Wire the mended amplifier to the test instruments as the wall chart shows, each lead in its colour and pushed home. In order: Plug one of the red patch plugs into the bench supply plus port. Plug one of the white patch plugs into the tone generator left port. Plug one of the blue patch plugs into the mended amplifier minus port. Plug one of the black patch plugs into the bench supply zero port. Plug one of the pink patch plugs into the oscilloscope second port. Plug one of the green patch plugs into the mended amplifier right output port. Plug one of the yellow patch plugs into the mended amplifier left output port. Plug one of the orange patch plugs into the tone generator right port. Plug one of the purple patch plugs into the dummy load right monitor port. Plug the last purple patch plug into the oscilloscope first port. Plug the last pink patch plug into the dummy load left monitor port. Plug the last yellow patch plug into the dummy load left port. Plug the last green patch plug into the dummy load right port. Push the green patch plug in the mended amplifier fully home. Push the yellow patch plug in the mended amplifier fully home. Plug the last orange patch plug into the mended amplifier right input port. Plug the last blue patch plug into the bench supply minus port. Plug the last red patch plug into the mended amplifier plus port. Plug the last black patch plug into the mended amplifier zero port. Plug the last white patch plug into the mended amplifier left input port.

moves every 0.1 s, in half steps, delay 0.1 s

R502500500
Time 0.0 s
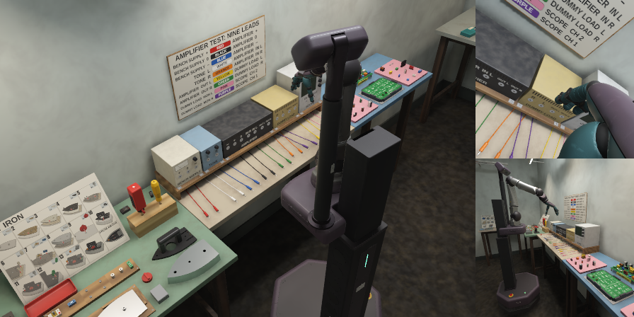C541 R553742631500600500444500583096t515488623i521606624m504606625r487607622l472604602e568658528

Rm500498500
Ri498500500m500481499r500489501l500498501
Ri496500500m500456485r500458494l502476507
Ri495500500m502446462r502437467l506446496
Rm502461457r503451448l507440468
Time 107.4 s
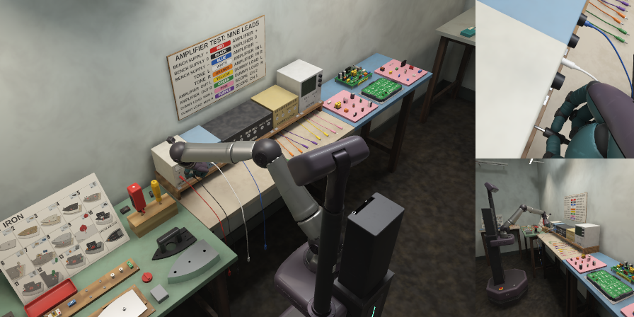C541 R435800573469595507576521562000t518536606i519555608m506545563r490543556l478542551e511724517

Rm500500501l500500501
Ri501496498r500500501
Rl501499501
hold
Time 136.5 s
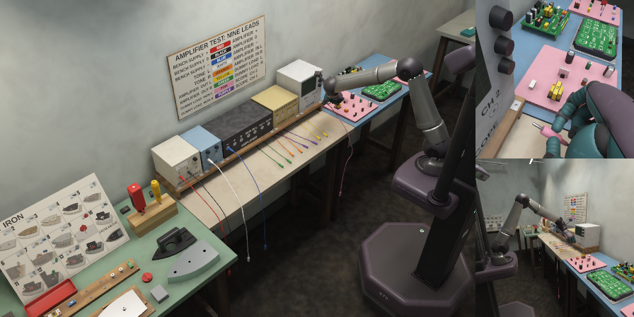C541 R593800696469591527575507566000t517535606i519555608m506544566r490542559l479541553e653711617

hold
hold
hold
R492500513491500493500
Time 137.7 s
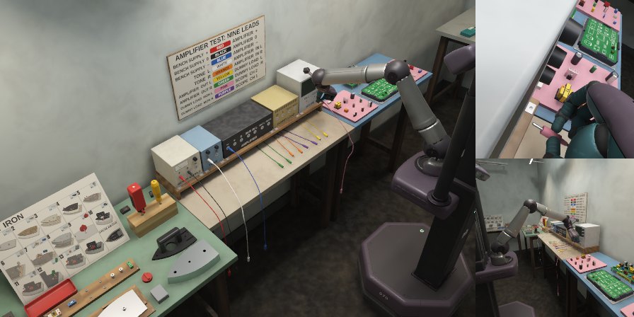C541 R587801703480597513576507565000t518535607i519555608m506544565r490542558l479541553e646720626

hold
R497498508
R490500517
R489500522
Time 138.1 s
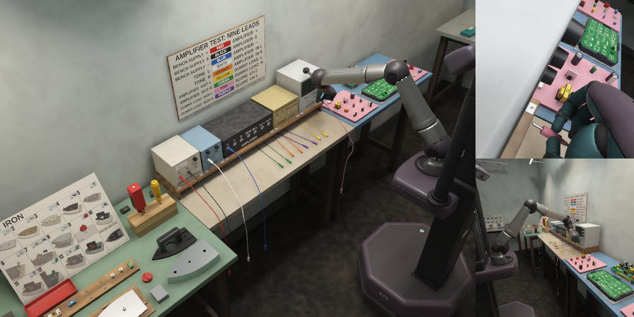C541 R587801703480597513576507565000t518535607i519555608m506544565r490543558l479541553e645721627

R488500520
R492496515
R493492511
hold
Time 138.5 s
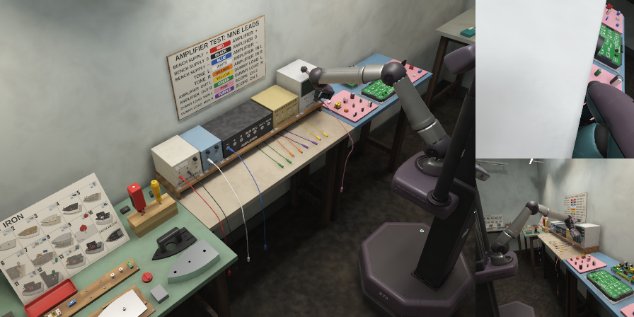C541 R585801706481597513576507565000t517535606i519555608m506544565r490543558l479541553e643723629

hold
Rt502505498i501495497m500500499r500500499l500500499
Rt502506497i501494496l500501499
Rt502507497i501493496m500500498r500501498l500501499
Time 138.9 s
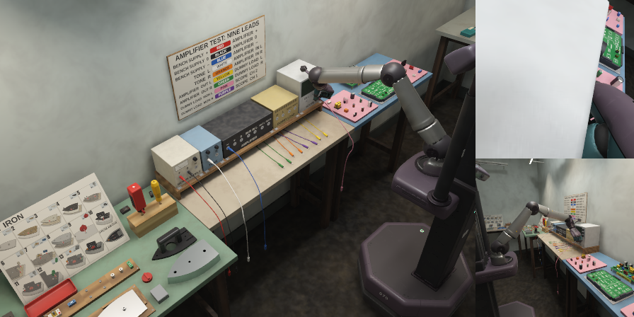C541 R584800707481597513576507565000t517535606i519555608m506544564r490542557l478541552e643724629

Rt502508496i501492495
Rt502509496l500500499
R498496502t503514493i503487492m500500501
R494494503t504520487i505482486l501500500
R491494505t504521487i505481486
R487494508i505480485m500501499
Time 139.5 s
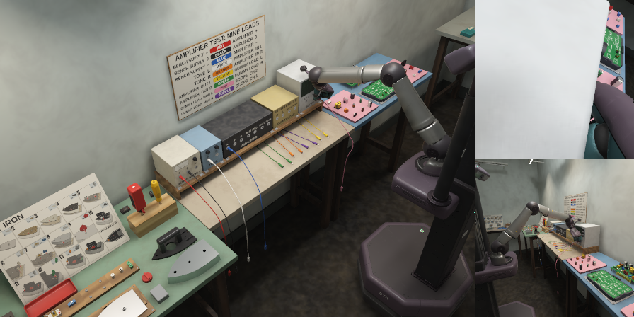C541 R584800707481597513576507565000t517535606i519555608m506544564r490543556l478542551e643724629

R485496510
R485496512
R485498512
R487496512
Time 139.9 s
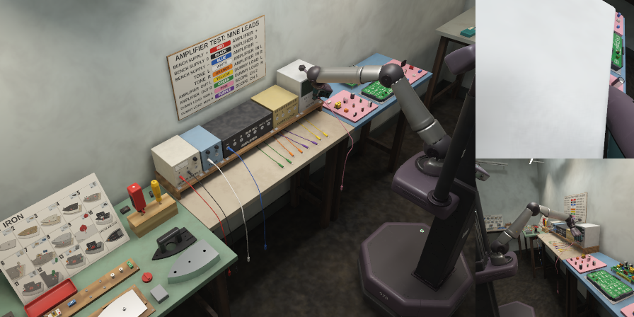C541 R583800708481597513576507564000t516536606i519555609m506545563r490543556l478542551e642726630

R487496510
R491496505
R488496504
R487498506
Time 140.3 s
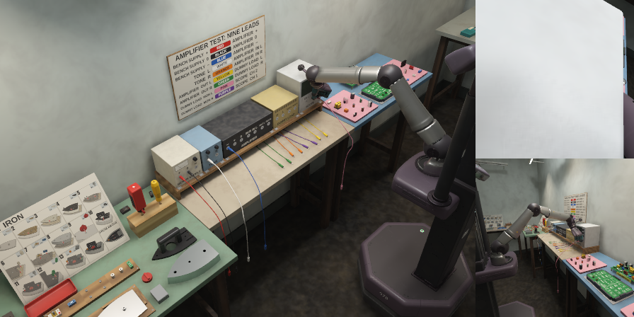C541 R582800709481597513576507564000t516537606i518555609m506545563r490543556l478542551e641727630

hold
R489498507
R491498509
hold
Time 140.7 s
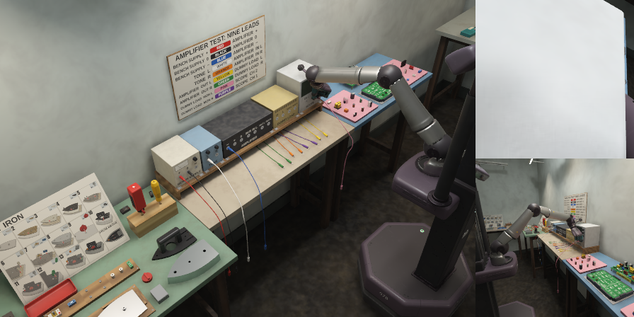C541 R582800709481597513577507564000t515537606i518556609m506545563r490543556l478542551e640727631

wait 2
R491496507
R489496506
R487496506
hold
R487498506
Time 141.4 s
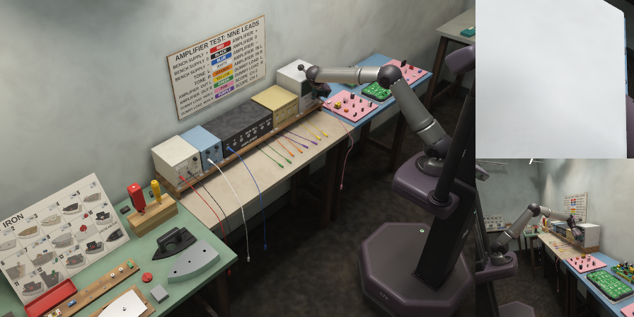C541 R582800709481597513577506564000t515537606i518556609m506545563r490543556l478542551e640727631

R489498507
R491498509
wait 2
R497498504
R502498502
R504498499
Rt504515491i503484489
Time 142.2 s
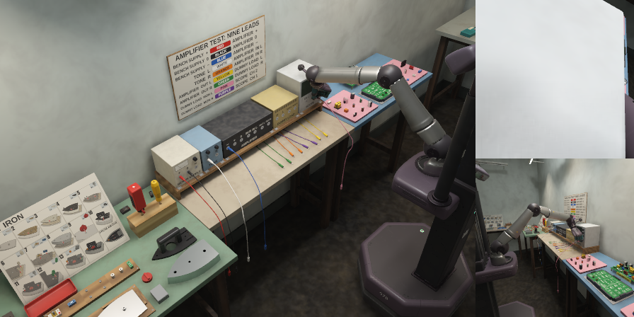C541 R582800709480597513576507564000t515537606i518555609m506545563r490543556l478542551e641727630

Rt501506497i501494497
Rt500499500i500501500
Rt499497500i499503500
Rt500495502i499505500
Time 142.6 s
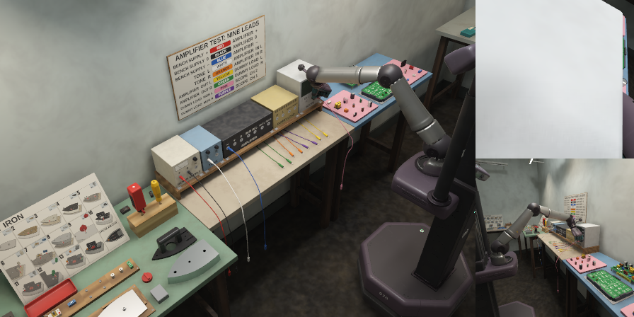C541 R582800709480597513576507564000t515536606i519556609m506545563r490543556l478542551e641726630

Rt501492501i499509499m500499505r500498503l501498502
Rt502494501i499508499m500498507r500499503l501497503
Rt502499499i499506498m500498507r500498506l500499504
R504496498t502502499i500500499m500500506r500499504l500499504
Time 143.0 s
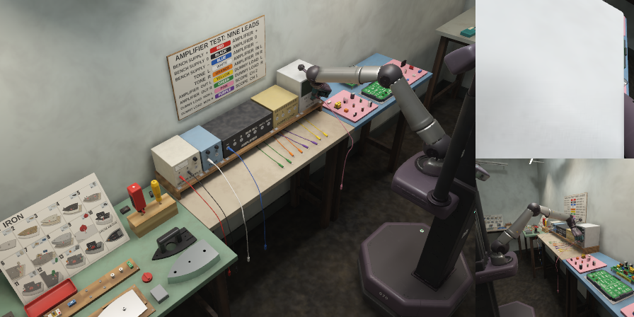C541 R582800709480597513576507565011t516528607i517565608m506544568r490542559l479539554e641726630

R513492488i500498500m500500504
R523484475m500500503r500500502
R534476463500500502500r500500502l500500502
R542468454502500504500i500499500r500500502
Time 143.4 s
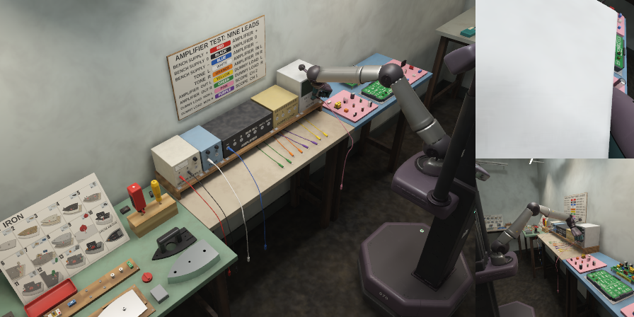C541 R583799708480597513576507565008t517530606i518565608m506543573r490541563l479539557e642725629

R550460447507500505500r500500502
R551456443509498507500l501500501
R541464456
Rr500499501
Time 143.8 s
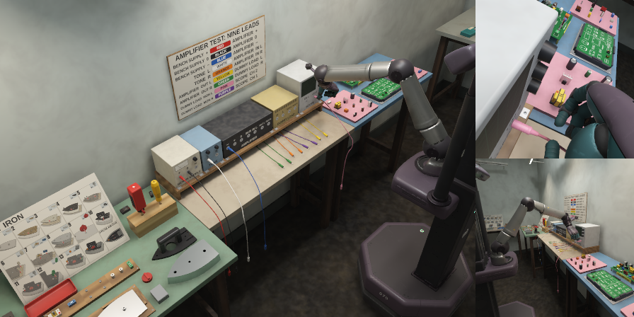C541 R590793699477596516575507565008t517530606i518564608m506543574r490541565l479539559e652713619

R513492490l500500501
hold
hold
hold
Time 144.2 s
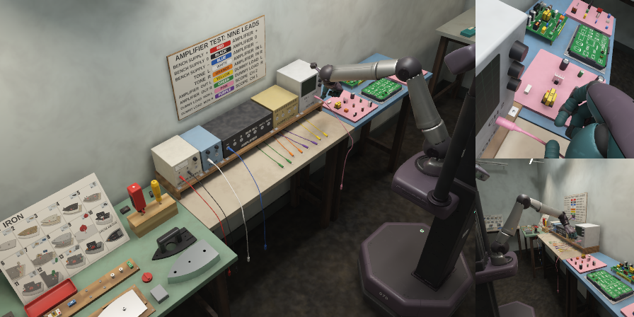C541 R592791697477596517575507566008t517530606i518564608m506543574r490540566l479539560e653712618

hold
B500505500
B500514500
B500525500
B501534500
